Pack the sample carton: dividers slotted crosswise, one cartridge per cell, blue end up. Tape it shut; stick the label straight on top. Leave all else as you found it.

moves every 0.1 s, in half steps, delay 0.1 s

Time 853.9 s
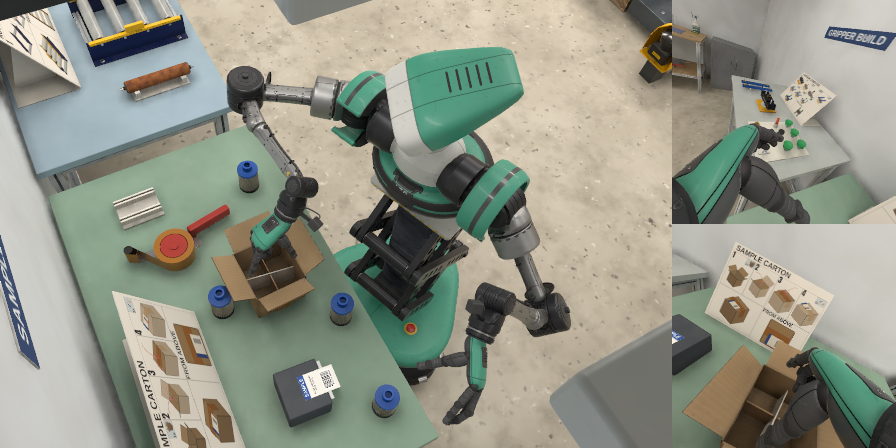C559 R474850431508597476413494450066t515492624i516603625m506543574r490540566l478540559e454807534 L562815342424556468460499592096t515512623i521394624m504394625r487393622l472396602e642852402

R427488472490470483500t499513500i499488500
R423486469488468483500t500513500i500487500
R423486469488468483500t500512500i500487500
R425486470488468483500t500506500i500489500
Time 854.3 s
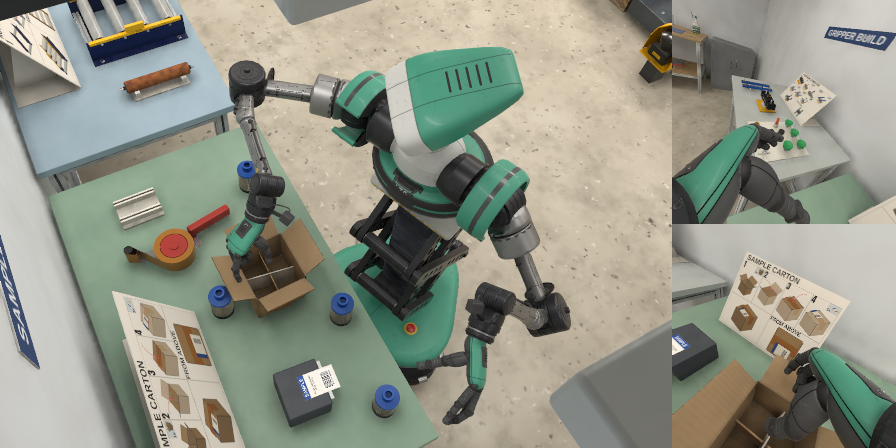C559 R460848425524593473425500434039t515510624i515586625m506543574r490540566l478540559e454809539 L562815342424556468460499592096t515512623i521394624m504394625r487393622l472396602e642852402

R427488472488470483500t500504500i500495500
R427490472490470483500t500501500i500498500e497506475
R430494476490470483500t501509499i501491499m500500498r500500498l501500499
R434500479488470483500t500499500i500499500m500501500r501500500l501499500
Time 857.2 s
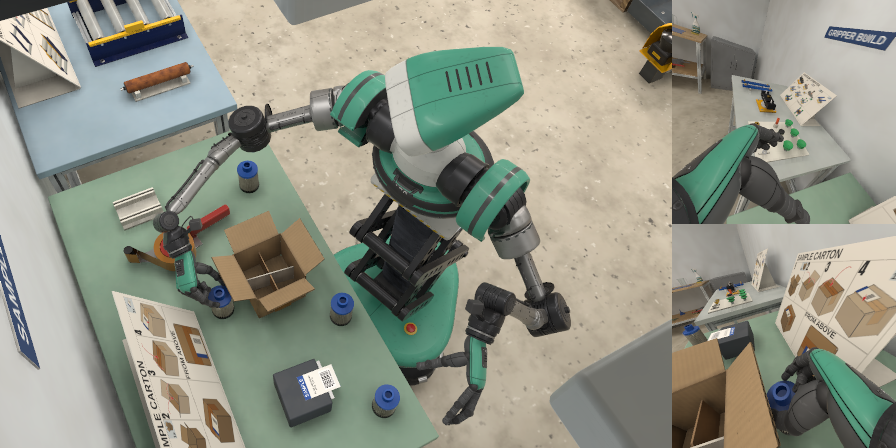C559 R440870419569571487482500402029t515517625i516577626m506543574r490540566l479539560e456829519 L562815342424556468460499592096t515512623i521394624m504394625r487393622l472396602e642852402

Rt500507499i500494499
Rt500506499i500493499
hold
Rt500503500
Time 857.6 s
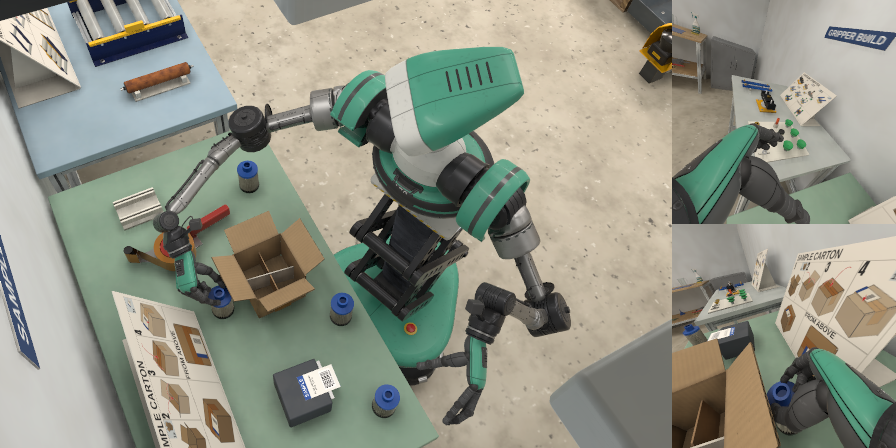C559 R440870419569571487482500402017t515525624i516570625m506543574r490540566l479539560e456829518 L562815342424556468460499592096t515512623i521394624m504394625r487393622l472396602e642852402

Rt500503500i500497500
Rt500500501i499502500
Rt500503499i500496499l500500499
Rt501509498i501491498m500500497r500500497l500500497
Rt501513496i502487497l501500497
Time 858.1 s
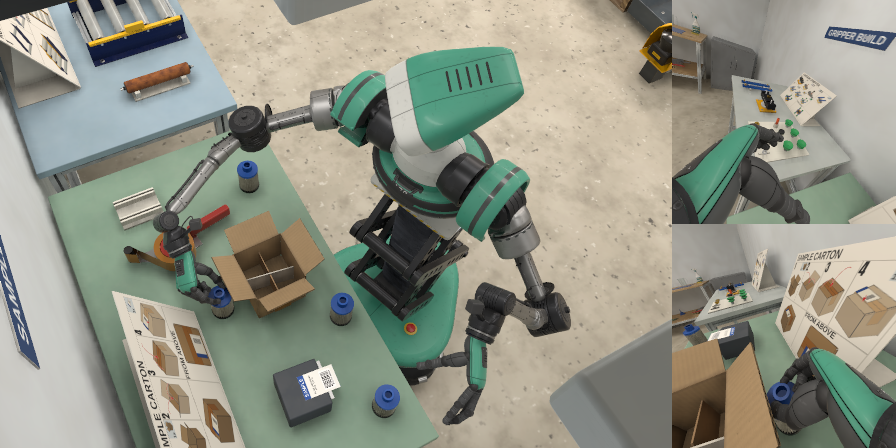C559 R440870419569571487482500402013t515527624i515567625m506543574r490540566l479539559e456828518 L562815342424556468460499592096t515512623i521394624m504394625r487393622l472396602e642852402

Rm500500497r500500497
R492492503t501513497i501487497m500500497r500500497l501501498
R477480504t500508498i500491498m500500497l500500498
R463464504t500504499i500495499m500500497r500500497l500500498
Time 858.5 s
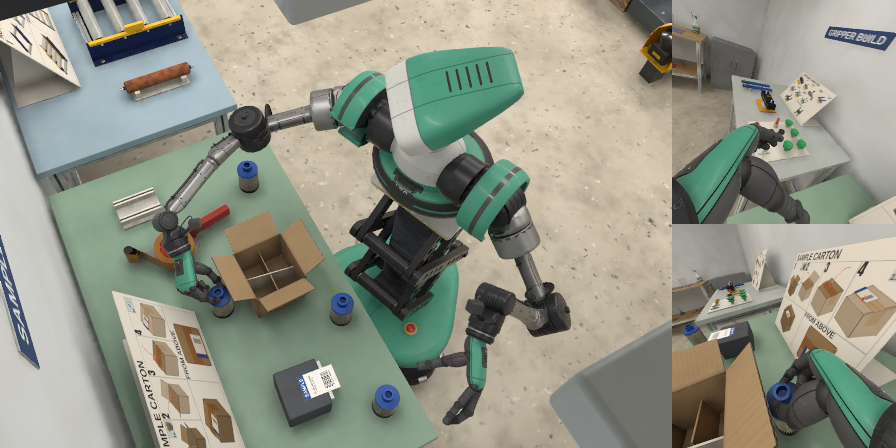C559 R439868419569571487482500402011t515528624i515566625m506544569r490540561l479540555e456828518 L562815342424556468460499592096t515512623i521394624m504394625r487393622l472396602e642852402

R455454505m500500497r500500497l500500498
R461436504t501506499m500500497r500501498
R478418502t501508498i501494498l500501498
R492402499t501509498i501492498m500501498r500501498
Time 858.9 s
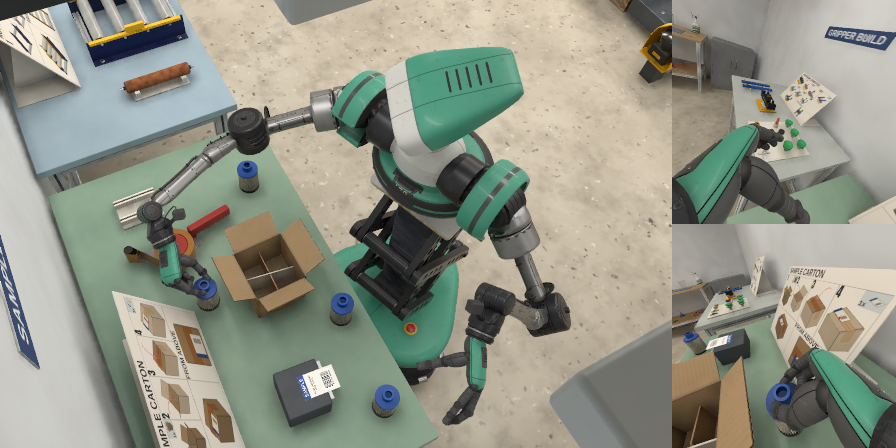C559 R431856420570571487482500402012t515528624i515566625m506544566r490541559l479540553e456823513 L562815342424556468460499592096t515512623i521394624m504394625r487393622l472396602e642852402

R500396498t501510498i501491498m500501498e494454501
R508404487t501511497i501489497m500501498r499501498l500501499e497454492
R516420468t501512497i502488497
R530442443500498500500t501513496i502487496r500501499l500501499
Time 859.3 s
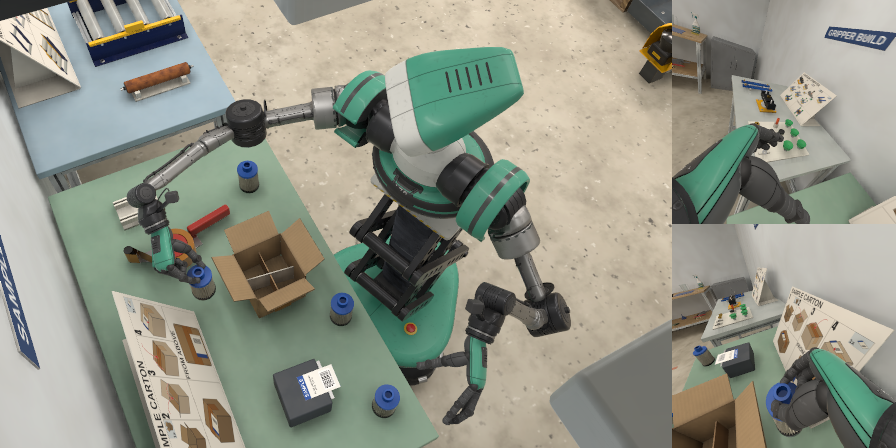C559 R433837417569571487482500402012t515529624i515566625m506545563r490542557l478541552e455814511 L562815342424556468460499592096t515512623i521394624m504394625r487393622l472396602e642852402

R543462418t501514496i502486496r500502499
R553476403500498500500
R559480400500498500500
R567480407
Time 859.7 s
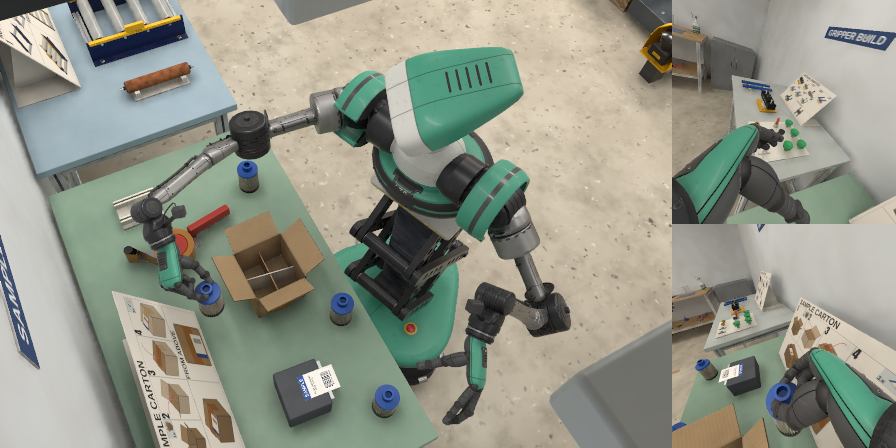C559 R441832402570571488483500401011t515529624i515565625m506545563r490543556l478542551e459812500 L562815342424556468460499592096t515512623i521394624m504394625r487393622l472396602e642852402

R576480418500498500500
R586480431500498500500e519488470
R595480442498498500500e507490491
R604478453498498502500
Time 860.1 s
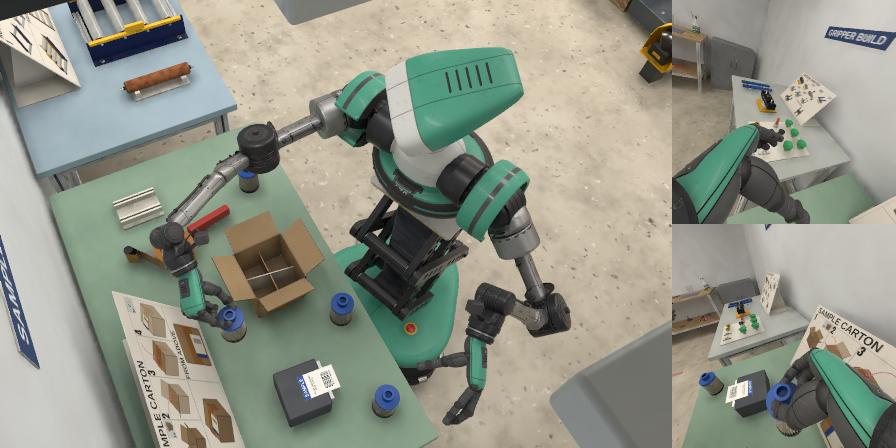C559 R459827385570571490485500401011t515529624i515565625m506545563r490543556l478542551e465809488 L562815342424556468460499592096t515512623i521394624m504394625r487393622l472396602e642852402

R609480460
R588482470500498500500
R546492485
hold
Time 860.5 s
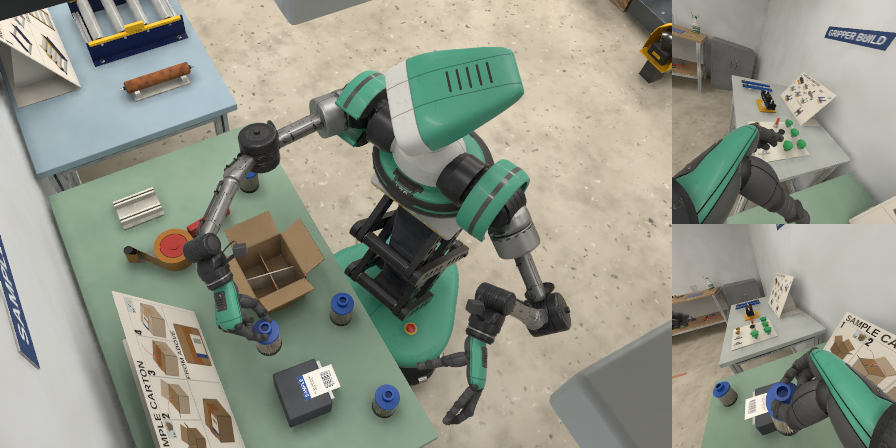C559 R477824378570571491487500401011t515529624i515565625m506545563r490543556l478542551e466808487 L562815342424556468460499592096t515512623i521394624m504394625r487393622l472396602e642852402

R498498502
hold
hold
hold
B497502496
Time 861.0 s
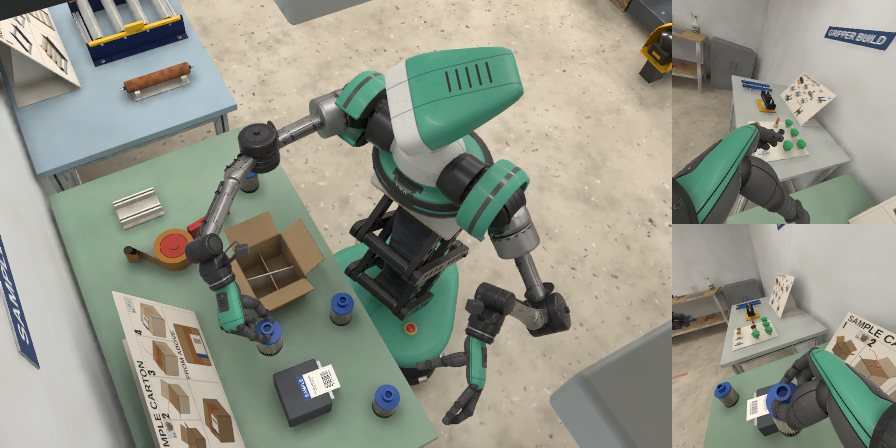C559 R476824379570571491487500401011t515529624i515565625m506545563r490543556l478542551e466808487 L562815342424556468460499592096t515512623i521394624m504394625r487393622l472396602e642852402

B487505485
B474511468
R507494507 B461516452
B452521440
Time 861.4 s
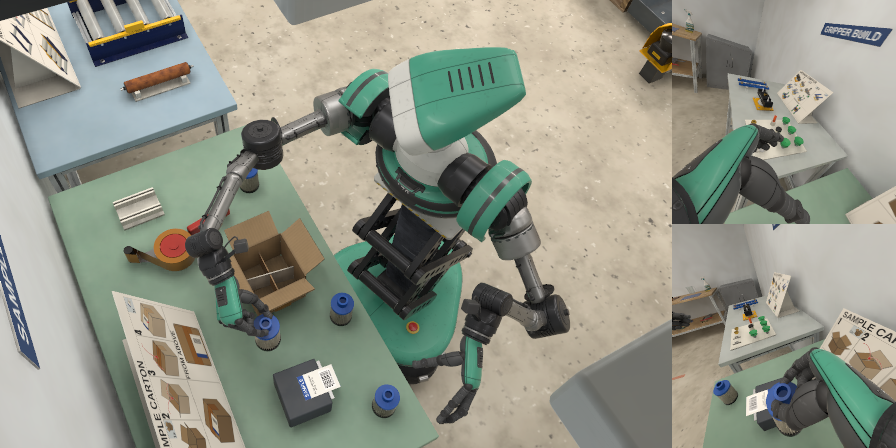C559 R475825387570571487481501402011t515529624i515565625m506545563r490543556l478542551e474808500 L558815345422557473466499594096t515512623i521394624m504394625r487393622l472396602e643852401

B446523434
B446524432
B449522435
B456519444
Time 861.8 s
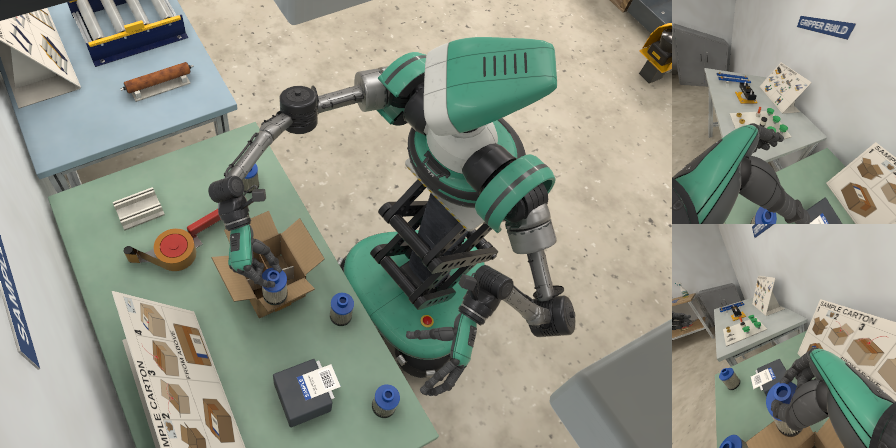C559 R479824417566571474463500407011t515529624i515565625m506545563r490543556l478542551e497808528 L553814361418556487484499599096t515512623i521394624m504394625r487393622l472396602e645852400

B466514457
B479509474
hold
hold
